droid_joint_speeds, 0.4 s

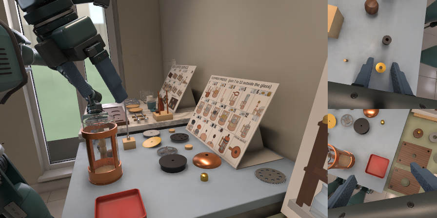R joints 122 88 -102 136 -83 79 19, 361 -284 312, 38 21 -90, 51 -86 1, 107. L joints 80 73 -122 116 -80 35 -62, 317 232 28, -1 -52 -86, -100 0 1, 35. Torso joints 437. Base. Camera 367 -678 367, 26 93 -24, 96 -29 -6

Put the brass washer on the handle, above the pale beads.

[0.00, 0.00, 0.00, 0.00, 0.00, 0.00, 0.00, 0.03, -0.02, -0.02, -0.01, -0.03, 0.01, -0.03, -0.02, 0.68, 0.000, 0.000, 0.000, 0.000]
